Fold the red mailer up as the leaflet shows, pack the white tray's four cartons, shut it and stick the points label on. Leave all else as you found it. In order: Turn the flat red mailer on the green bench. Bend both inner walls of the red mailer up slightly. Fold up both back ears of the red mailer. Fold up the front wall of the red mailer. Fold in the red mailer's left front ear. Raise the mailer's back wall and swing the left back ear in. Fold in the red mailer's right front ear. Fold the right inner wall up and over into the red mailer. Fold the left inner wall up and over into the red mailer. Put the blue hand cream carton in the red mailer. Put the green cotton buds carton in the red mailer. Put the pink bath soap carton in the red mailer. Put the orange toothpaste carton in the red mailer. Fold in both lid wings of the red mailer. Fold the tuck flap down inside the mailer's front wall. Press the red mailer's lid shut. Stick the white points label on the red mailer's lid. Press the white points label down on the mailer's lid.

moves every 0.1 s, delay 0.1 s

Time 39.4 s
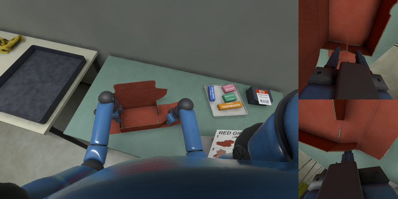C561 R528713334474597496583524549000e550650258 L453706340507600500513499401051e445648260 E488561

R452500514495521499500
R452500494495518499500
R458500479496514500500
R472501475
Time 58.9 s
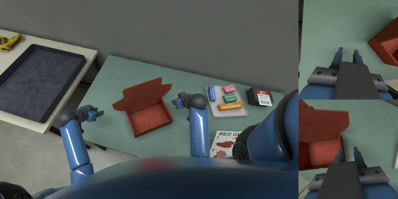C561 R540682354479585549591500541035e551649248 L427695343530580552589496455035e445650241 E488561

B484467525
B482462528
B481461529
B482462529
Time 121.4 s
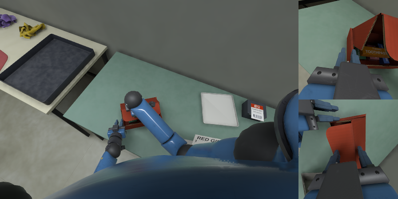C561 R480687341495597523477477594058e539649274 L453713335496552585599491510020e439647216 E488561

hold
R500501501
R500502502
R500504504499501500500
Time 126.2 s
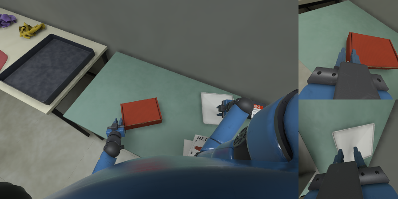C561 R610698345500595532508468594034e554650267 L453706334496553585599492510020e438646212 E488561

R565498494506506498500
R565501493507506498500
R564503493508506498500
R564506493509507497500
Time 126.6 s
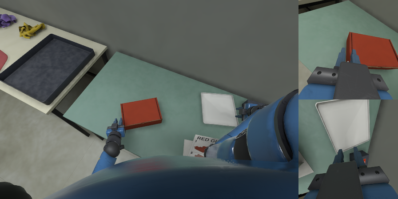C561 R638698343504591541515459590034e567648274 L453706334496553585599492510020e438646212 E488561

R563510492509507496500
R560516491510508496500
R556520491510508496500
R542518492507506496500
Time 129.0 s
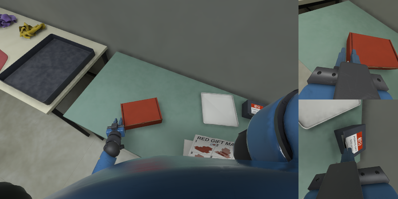C561 R677711344519580557524440576000e598635282 L453706335496553585599492510020e439646213 E488561

L500499500
hold
hold
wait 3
L501499501
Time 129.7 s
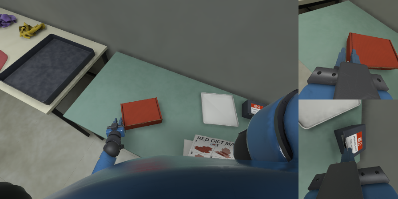C561 R677711344519579558524439576000e598635282 L453706335496553585599492510020e439646213 E488561

hold
hold
L501500500
hold
R499502498 L504500501498502502500
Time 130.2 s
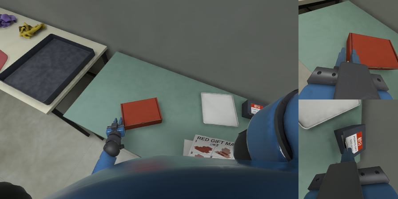C561 R677711344519579558524439576000e598635282 L453706335496553585599492510020e439646213 E488561

R499498498 L510499502496506505500
R499492499 L519499505492511510508
R500484501 L527500507487517515500
R501480504 L529500509483521517500
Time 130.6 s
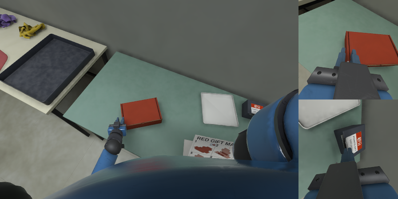C561 R677710344518580557524440576000e596636281 L457706336498558581600501502020e438647215 E488561

R502479508 L526500510482524516500
R503481511 L522500512481525515500
R504482513 L516499515481526514500
R505481513 L509500517482526514500
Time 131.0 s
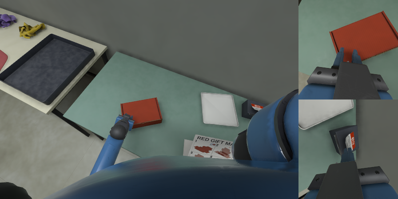C561 R678701347518580557524440576000e596636283 L469706341507578562592520465028e442650229 E488561

R505478514 L502501518482527513500
R491474514500498500500 L496500519482527512500
R469472513501495500500 L492500519482527512500
R450478512501494500500 L489500519482527512500
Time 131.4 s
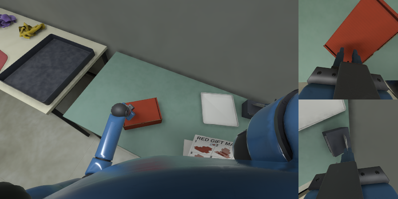C561 R677692353518580557523440577000e595635285 L471706349510593535565520427028e447650250 E488561

R440486513500494500500 L486500520483527511500
R435493514500494500500 L487500518486524509500
R434496514500495500500 L491500512490517507500
R434498513500495500500 L495500506494510504500
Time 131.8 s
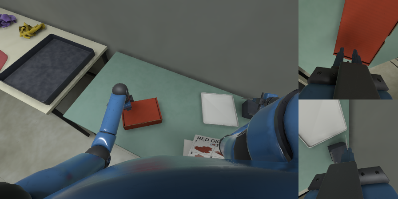C561 R654684359513580559516440578000e579644281 L466706357503600508529507404028e451644273 E488561

R434498512500495500500 L498499502
R433497511500496501500
R433497510500496501500
R434498509500495500500
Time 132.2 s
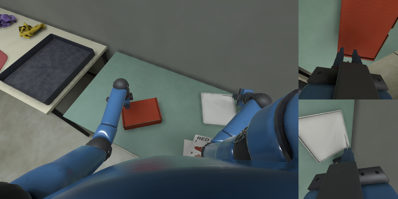C561 R624683364510580559511441580000e562649275 L464706359500600502520502402028e451641279 E488561

R434498508500495500500
R435499507500495500500
R434500505501495501500
R434500502502495501500
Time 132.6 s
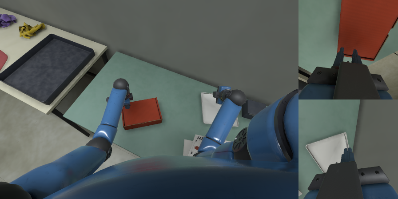C561 R595683368506581559505441580000e552650266 L464706359500600502520502402028e451641279 E488561

R434500499502495501500
R434501497502495501500
R434502495502495501500
R434503494503494501500
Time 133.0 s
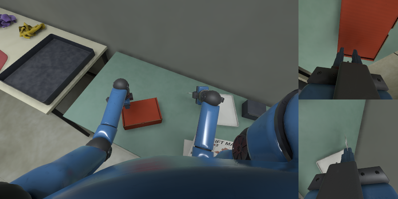C561 R566683368501579561500439579000e549650255 L464706359500600502520502402028e451642279 E488561

R435504492503494501500
R435505490503494501500 L500500500
R435506488503494501500
R435507486503494501500
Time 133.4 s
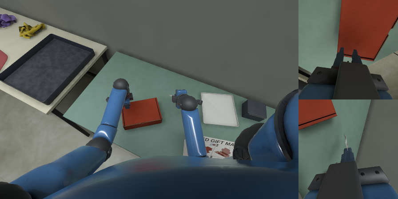C561 R537684364496576564494436576000e553649248 L464706359500600502520502402028e451642279 E488561

R435507486503494501500
R436509485503494501500
R436510485503495501500
R445509487503495501500
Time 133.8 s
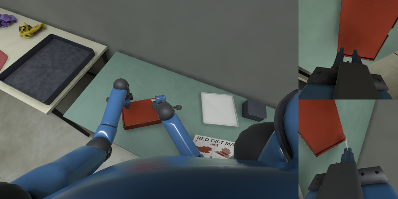C561 R509687358490573567489432572000e558649251 L464706359500600502520502402028e451642279 E488561

R461506491502496501500
R478504495
R491502498500499501500
hold
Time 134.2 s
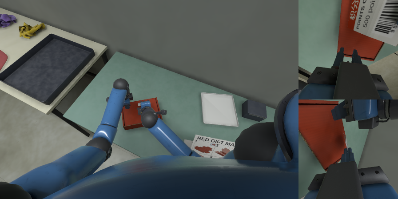C561 R492690353486571569486430569000e557650256 L464706359500600502520502402028e452642279 E488561

hold
hold
hold
R500503501
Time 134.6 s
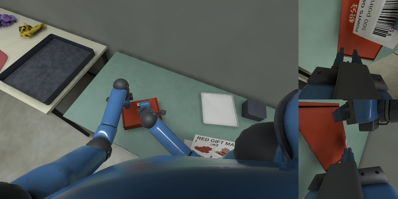C561 R491690353485571569486429569000e556650256 L464706359500600502520502402028e451642279 E488561

R500507502500500499500
R500513501
R500518498
R501519492
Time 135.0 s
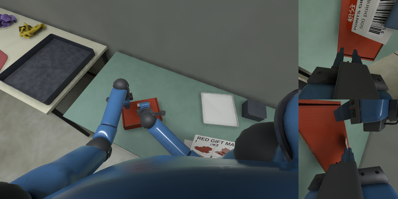C561 R491695354486571569485430569000e556650257 L464706359500600502520502402028e451642279 E488561

R502517488
R502517487
R502519489 L503500500
R502520491 L513503503
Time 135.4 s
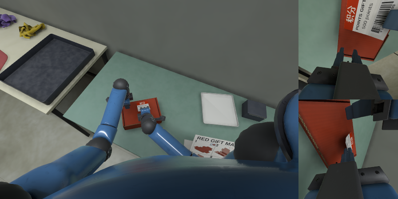C561 R492703349486571569485429569000e558650255 L464706359500600502520502402028e451642279 E488561

R502519493 L524506506500500501500
R501515496 L529507507
R501510498 L528506506
L518503503
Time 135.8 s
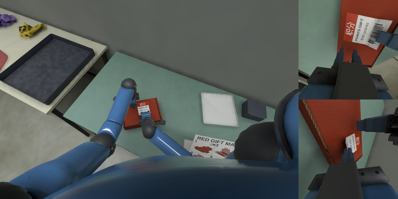C561 R493710346486571569485429569000e559650255 L475709361499600502520502402028e455639282 E488561

hold
R500500500
L499499500
hold
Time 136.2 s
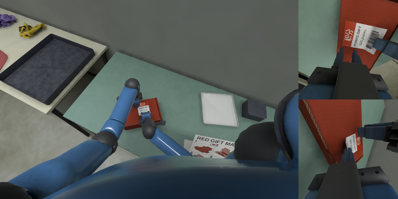C561 R493711346486571569485429569000e559650255 L478709362499600502520502402028e457638284 E488561

hold
R501500498 L507502501
R502500497 L514505500
R502500496 L518506499
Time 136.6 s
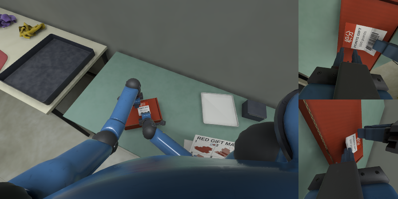C561 R493711346486571569485429569000e560650254 L480710362499600502520503402028e458638284 E488561

R502500496 L517505499
R502500497 L510503500
R501500498
hold
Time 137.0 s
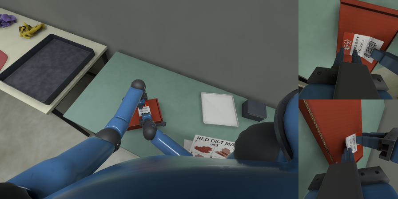C561 R493711345486571569485429569000e560650254 L485712362499600502520503402028e460636286 E488561

hold
hold
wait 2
L499499499
hold
